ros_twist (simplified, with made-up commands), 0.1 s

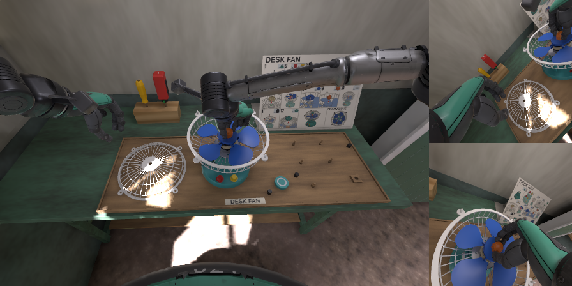R 469 -39 1032, 1 0 -100, 86 -50 1, 20, tips 16 28 124, 24 63 125, 6 64 126, -10 41 57, -21 41 52. L 410 254 1090, 0 0 -100, -98 22 0, 23, tips 15 -28 124, 24 -66 125, 7 -65 126, -10 -40 66, -21 -39 60. Base. Head 0 49. Camera 87 1 1429, 64 0 -76, 0 -100 0

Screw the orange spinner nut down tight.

right_twist: {linear: {x: 0.000, y: 0.000, z: 0.000}, angular: {x: -0.03, y: -0.03, z: -0.62}}
right_gripper: {position: 0.005}
right_thumb: {thumb_x: -0.002, thumb_y: -0.034, thumb_z: 0.009}
right_index: {index_x: 0.001, index_y: 0.019, index_z: 0.004}
right_middle: {middle_x: 0.002, middle_y: 0.028, middle_z: 0.011}
right_ring: {ring_x: 0.000, ring_y: 0.000, ring_z: 0.000}
right_little: {little_x: -0.006, little_y: 0.013, little_z: -0.012}
left_twist: {linear: {x: 0.000, y: 0.000, z: 0.000}, angular: {x: 0.00, y: 0.00, z: 0.00}}
left_gripper: {position: 0.022}
left_thumb: {thumb_x: 0.000, thumb_y: 0.000, thumb_z: 0.000}
left_index: {index_x: 0.000, index_y: 0.000, index_z: 0.000}
left_middle: {middle_x: 0.000, middle_y: 0.000, middle_z: 0.000}
left_ring: {ring_x: 0.000, ring_y: 0.000, ring_z: 0.000}
left_little: {little_x: 0.000, little_y: 0.000, little_z: 0.000}
cmd_vel: {linear: {x: 0.000, y: 0.000}, angular: {z: 0.00}}
head: {pan: 0.00, tilt: 0.00}
